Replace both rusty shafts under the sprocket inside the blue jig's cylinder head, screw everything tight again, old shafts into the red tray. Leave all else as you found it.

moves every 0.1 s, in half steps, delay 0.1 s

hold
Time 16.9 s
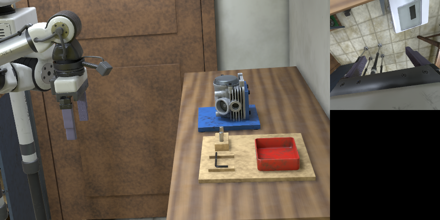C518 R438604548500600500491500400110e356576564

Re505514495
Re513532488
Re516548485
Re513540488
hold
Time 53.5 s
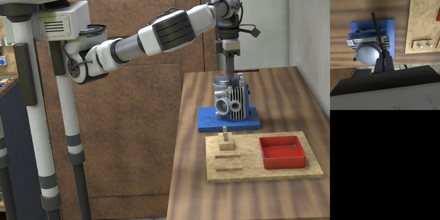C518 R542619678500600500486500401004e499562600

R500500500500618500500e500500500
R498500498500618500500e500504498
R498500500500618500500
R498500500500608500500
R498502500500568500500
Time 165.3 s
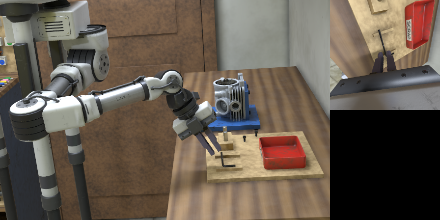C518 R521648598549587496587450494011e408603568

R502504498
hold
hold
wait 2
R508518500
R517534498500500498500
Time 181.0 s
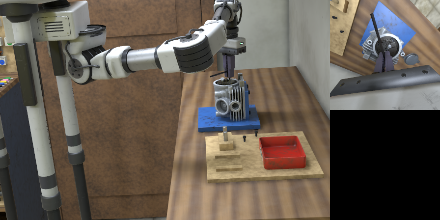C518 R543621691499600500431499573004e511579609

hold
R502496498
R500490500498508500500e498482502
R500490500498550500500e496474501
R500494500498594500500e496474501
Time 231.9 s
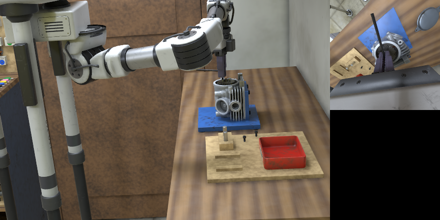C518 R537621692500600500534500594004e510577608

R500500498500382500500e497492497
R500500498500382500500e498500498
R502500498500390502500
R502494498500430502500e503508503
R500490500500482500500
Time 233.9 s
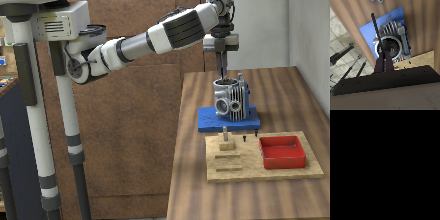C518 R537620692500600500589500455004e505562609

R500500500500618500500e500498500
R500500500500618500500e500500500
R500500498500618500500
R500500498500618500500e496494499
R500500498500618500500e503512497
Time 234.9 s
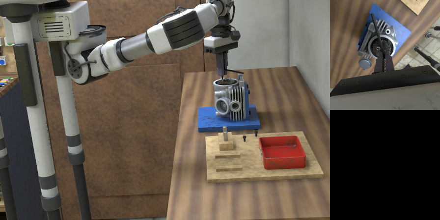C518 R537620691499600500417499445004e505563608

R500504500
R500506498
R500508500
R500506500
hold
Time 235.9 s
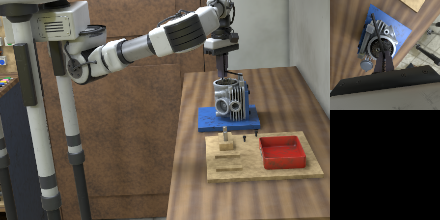C518 R537621692499600500434499425004e507567608

R502500500500382500500e510532500
R502500500500382500500
R502500500500382500500e508530500
R502500500500382500500
R502500500500382500500e506528499
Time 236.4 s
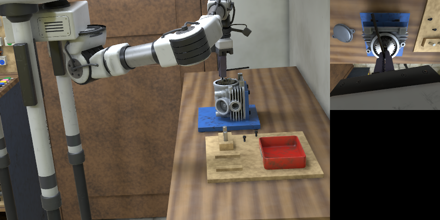C518 R537621692499600500527500404004e509574608

R502500500500382500500
R502500500500384500500e498496498
R500500500500384500500e495486495
R500500500500382498500e498500498
R500500500500382500500e500506498
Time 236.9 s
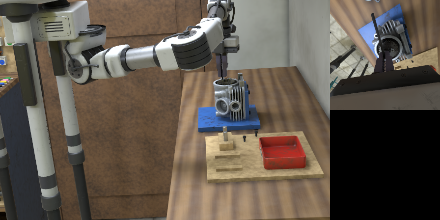C518 R537621692500600500600500491004e510577608

R500500500500382500500e498490500
R500500500500382500500e498496498
R500500500500384500500
R500500500500384500500e498494500
R500500498500382500500e495488495
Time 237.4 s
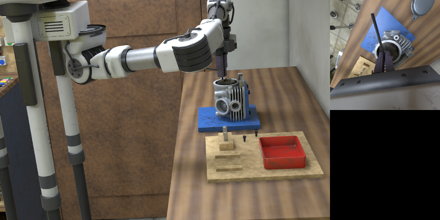C518 R537621692499600499563501578004e510578609

R500500498500382500500e500508498
R500500498500382500500e500502500
R500500498500382500500e495488495
R500500498500382500500e498500498
R502500498500392500500
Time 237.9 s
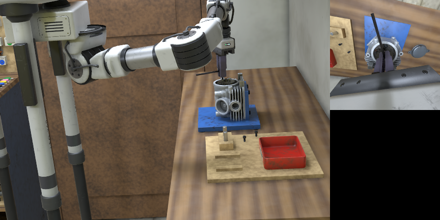C518 R537621692500600500449500586004e509577608

R502494498500432502500e503510503
R500488498500482500500
R500490500498544498500
R500498502500594500500e494474499
R500500502500614500500
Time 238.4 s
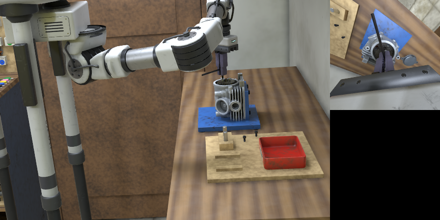C518 R537619692500600500443500582004e510578608

R500498502500618500500e492468498
R500500502500618500500
R500500500500618500500e490466500
R502500502500616500500
R500500502500616500500
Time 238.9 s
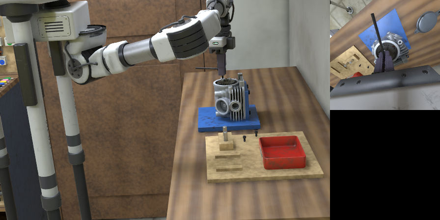C518 R537619692500600500557501582004e507568608

R500500502500618500500
R500500500500618500500
R502500500500618500500
R502500498500618500500e498492502
R502500500500618500500
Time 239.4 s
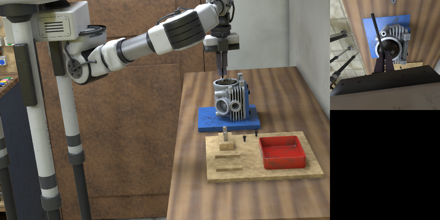C518 R537619692500600500599500486004e506563609

R500500500500618500500e498496500
R500498500500616500500e500498500
R500500498500616500500e498496500
R500500498500618500500e500504498
R500500498500618500500
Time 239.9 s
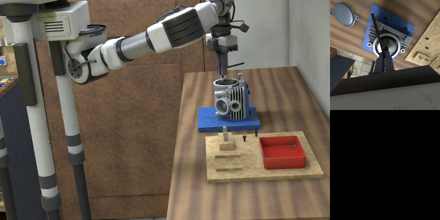C518 R537619692499600500532500405004e505562609

R500500498500618500500e496490501
R498500498498618500500e502508498
R500500500500618500500
R500502500500618500500e500502498
R498500498500618500500e500502500
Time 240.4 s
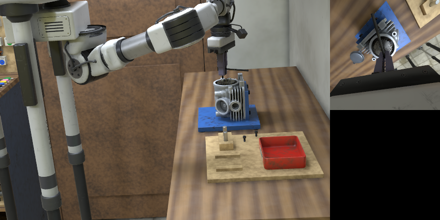C518 R537619691499600500430499429004e505562608

R498500500500610500500
R500502500500568500500
R500504500498524500500
R500506500
R500508500
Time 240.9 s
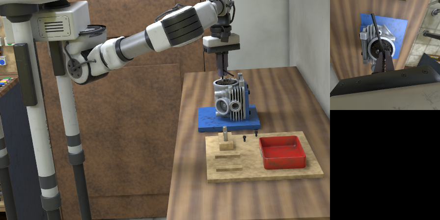C518 R537620691499600499404499473004e505561608

R500506500
hold
hold
R500502500500452500500
R502502500500402500500e509530496
R502502500502384500500
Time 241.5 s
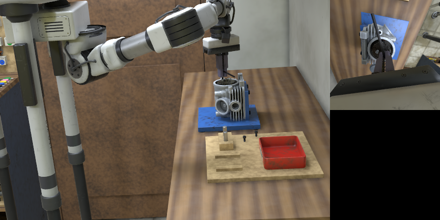C518 R537621691500600499413499451004e506564608

R502502500502382500500e511534498
R502502500500382500500
R502502500500382500500
R502502500500382500500e509530504
R502502500500382500500
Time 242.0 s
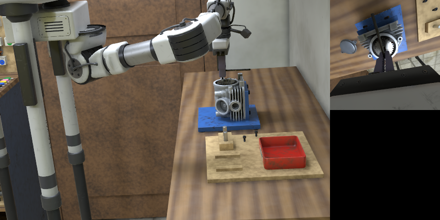C518 R537621692499600500493500400004e508572608

R502502500500382500500e507524504
R502502500500382500500
R502502500500382500500e500498500
R502500500500382500500e497488497
R500500500500382498500
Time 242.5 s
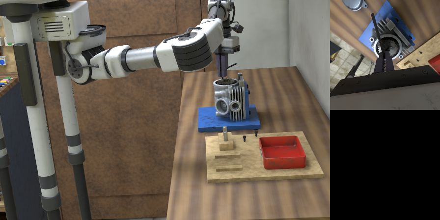C518 R537621692499600500586501449004e510577609

R500500500500384498500e502510500
R500500500500384500500e497488497
R500500500500382500500e500494502
R500500500500382500500e503512503
R500500500500382500500e498498498
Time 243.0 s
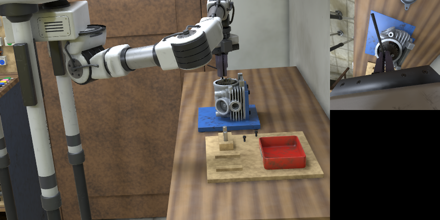C518 R537621692500600499578501563004e510578609

R500500500502382500500e497490497
R500500498500382500500
R500500498500382500500e498494500
R500500498500382500500e495486497
R502500498500384500500e500502500
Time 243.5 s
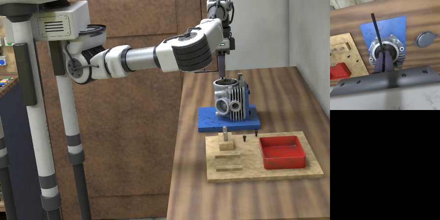C518 R537621692500600500490500600004e509577608

R502500498500392500500
R502494498500432500500
R500488500500482500500
R500490500500544500500e496480499
R500496502500592500500e493470496
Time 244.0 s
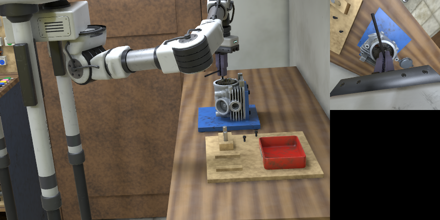C518 R537620691500600500427500568004e510579608

R500500500500614500500
R500500500500618500500e492468500
R500500502500618500500
R500500502500618500500e491468502
R500500502500618500500
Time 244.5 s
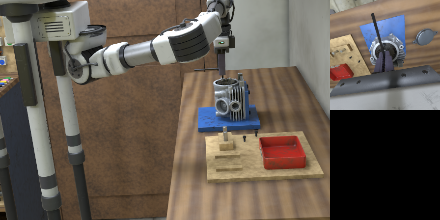C518 R537619692500600500528500596004e507569608

R500500500500618500500
R502500502500616500500
R502500502500616500500
R500500500500618500500
R500500498500618500500e498490502
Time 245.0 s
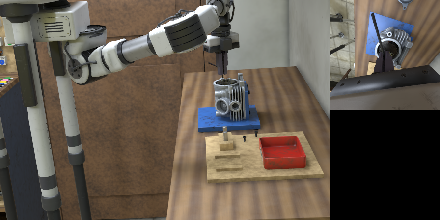C518 R537619692500600500598500519004e506563609

R502500500500618500500
R502500500500618500500e502504500
R500500498500618500500
R500500498500616500500e496492499
R500498500500618500500e500500500
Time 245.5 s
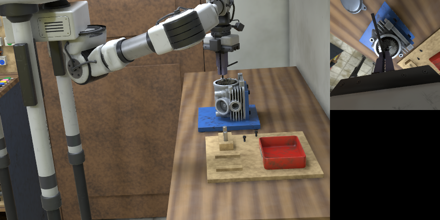C518 R537619692500600500569500428004e505562609

R500500500500618500500
R500500498500618500500e496492499
R498500498500618500500e502508498
R498500498500618500500
R500500500500616500500e500502500
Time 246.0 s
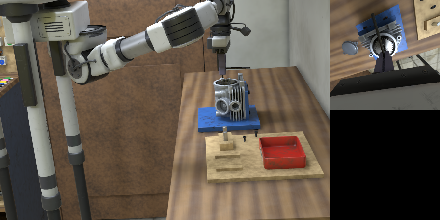C518 R537619692499600500457500410004e505562608

R500500500500618500500e500504498
R498500500500610500500
R498502498498568500500
R500504500498524500500
R502508502500504500500
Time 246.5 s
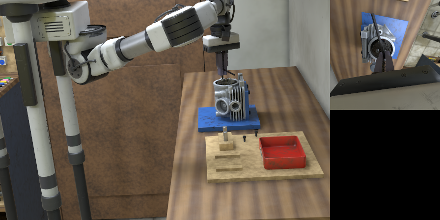C518 R537619691499600499404499473004e505560609

R500510500
hold
hold
R500502500500500500500
hold
R500502500500492500500
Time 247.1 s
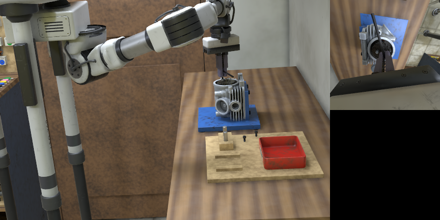C518 R537621691500600500404499474004e505561608

R502502500500450500500
R502502500500406500500e511530498
R502502500500386500500
R502500500500382500500e511534498
R502500500500382500500
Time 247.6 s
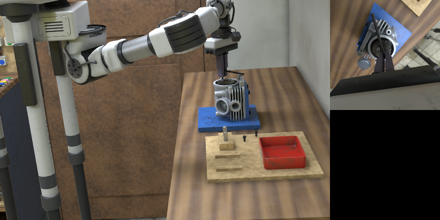C518 R537621692500600500442500419004e507568608

R502500500500382500500e510530502
R502500500500382500500
R502500500500382500500e508528502
R502500500500382500500
R502500500500382500500e506524501
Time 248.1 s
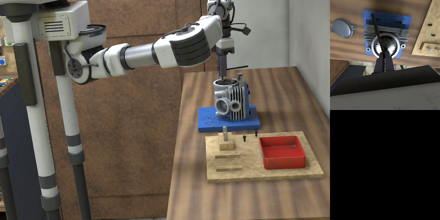C518 R537621692499600500547500412004e509577608

R502500500500384500500e498490500
R500500500500384500500e498486502
R500500500500382498500
R500502500500382498500e500502500
R500502500500382500500e497488497
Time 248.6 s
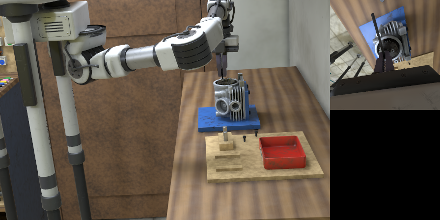C518 R537621692500600500600500491004e510578609

R500500500500382500500e500500500
R500500500500382500500e502510500
R500500500500382500500e498492500
R500500500500382500500e497494495
R500500498500384500500e500508498
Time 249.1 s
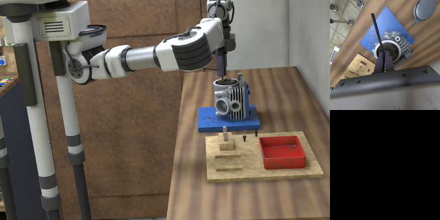C518 R537621692500600500553501585004e509577608

R500500498500382500500e497494497
R500500498500382500500e497492497
R502500498500382500500e502508500
R502500498500390500500
R502494498500432500500
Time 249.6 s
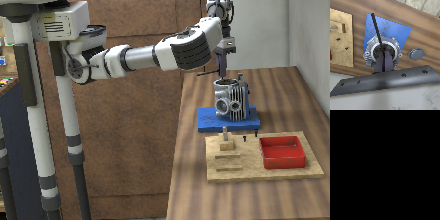C518 R537620692500600500449500586004e509577608

R500488500500484500500
R500490500500546500500e495478497
R500496500500592500500e494468501
R500500500500614500500
R500500502500618500500e494472501
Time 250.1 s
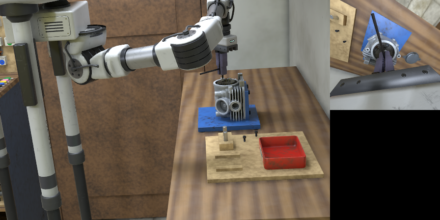C518 R537619691500600500463500593004e509575608

R500500502500616500500
R500500502500616500500e491466502
R500500502500618500500
R500500502500618500500
R502500500500618500500
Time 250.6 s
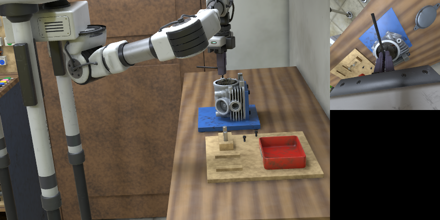C518 R537619692500600500557500582004e507568608

R502500500500618500500
R500500500500618500500e489466504
R500500500500616500500e497488503
R502498500500616500500
R502500500500618500500e502502500
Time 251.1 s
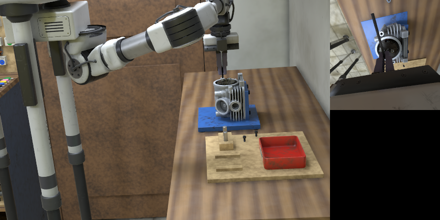C518 R537619692500600500597500476004e505562609

R500500500500618500500e500502500
R500500500500618500500
R500500498500618500500e500502498
R500500498500618500500
R500502498500618500500e496492499
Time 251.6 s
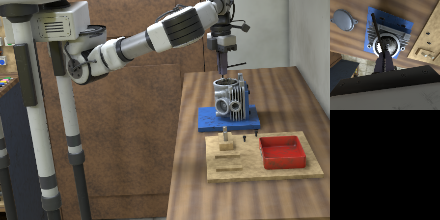C518 R537619692500600500532500405004e505562609

R498500498500618500500e501510496
R498498498500618500500
R500500498500618500500e500504498
R500500500498618500500e500502498
R498500500498608500500
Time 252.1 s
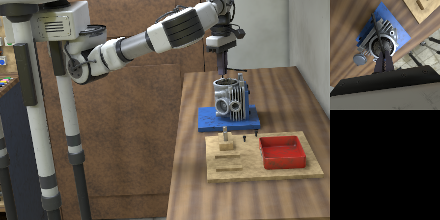C518 R537619691499600500423499437004e505562608

R498502500500568500500
R500504500
R500508500500504498500
R500508500
R500506500
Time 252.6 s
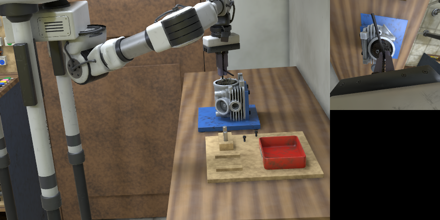C518 R537620691500600500404500473004e505561608

hold
hold
R502502500500452502500
R502502500500404502500e511530498
R502500500500384500500
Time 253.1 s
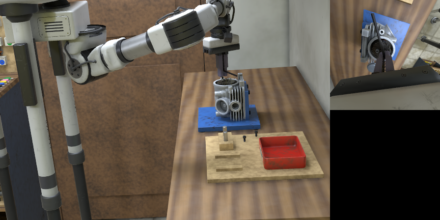C518 R537620691499600500413499451004e505563608

R502500500500384500500e511534498
R502500500500384500500
R502500500500384500500e510530502
R502500500500384500500
R502500500500384500500e508526502
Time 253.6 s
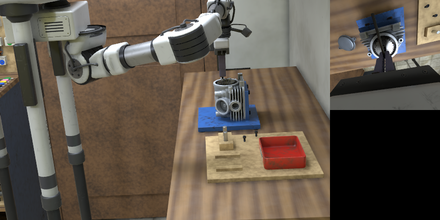C518 R537620692499600500503500400004e508572608

R502500500500384500500
R502500500500384500500e506524501
R502500500500384500500e498492500
R500500500500384500500e497488497
R500500500500384498500
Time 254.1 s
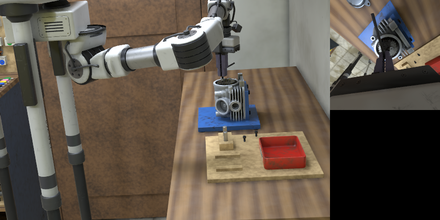C518 R537620692499600500590501456004e510577609

R500500500500384500500e500500500
R500500500500384500500e496484499
R500500500500384500500e498500498
R500500500500384500500e503512503
R500500500500384500500e497490497
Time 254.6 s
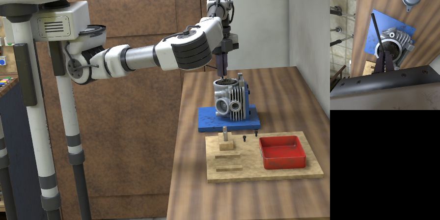C518 R537620692500600499574501567004e510577609

R500500500502384500500e497492497
R500500498502384500500e500510498
R500500498500384500500e498494500
R500500498500384500500e498492500
R500500498500384500500e502510500
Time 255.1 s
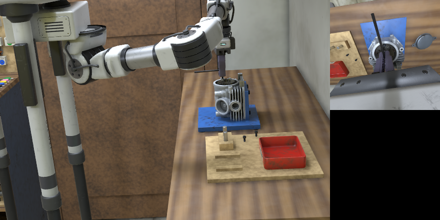C518 R537620692500600500475500597004e509576608

R502500498500392500500
R502494498500432500500
R500488500500484500500e500496500
R500490500500544500500e496478499
R500496500500590500500e494474499
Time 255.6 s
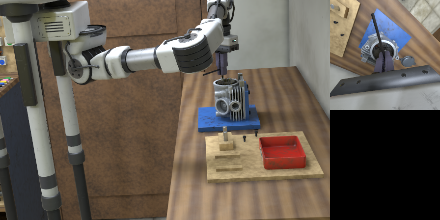C518 R537619692499600500441500581004e510577608

R500500502500610500500e492470498
R500500502498612500500
R500500502498612500500e492470498
R500500502500612500500
R500500500500614500500e490468500
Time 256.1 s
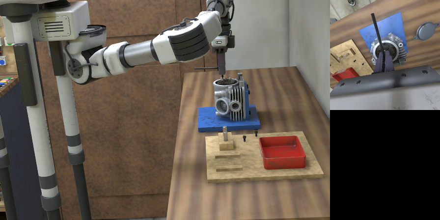C518 R537619692500600500540501592004e508570608

R500500500500614500500e494480501
R502500500500612498500
R502500502500612500500e493476503
R500500502500614500500
R500498500500614500500e496486501
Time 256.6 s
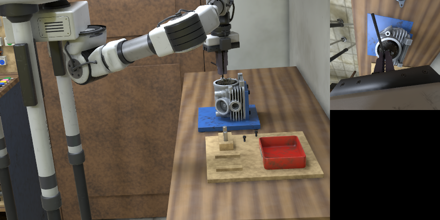C518 R537619692499600500598501520004e506565608

R500500498500612500500
R502500500500612500500e498494500
R502500500500614500500e502508498
R500500500500614500500
R500500498500612500500e500500500
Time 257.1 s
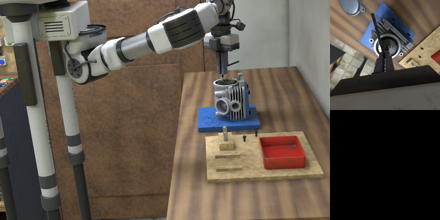C518 R537619692499600500565500424004e506562609

R500500498500612500500
R500500498500614500500e498496500
R500500498500606500500
R500502500500566500500
R500504500500524500500
